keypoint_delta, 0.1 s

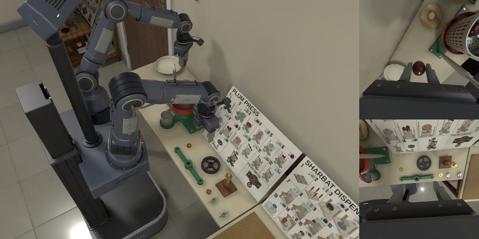R 93 994 742, 0 100 0, 52 0 -85, 74. L 13 1025 1215, 1 100 0, -48 0 -88, 36. Base. Camera 1236, -1 78 63, 100 1 0

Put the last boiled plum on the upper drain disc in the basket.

R500500500 L510481451500500500500500500 B500500500
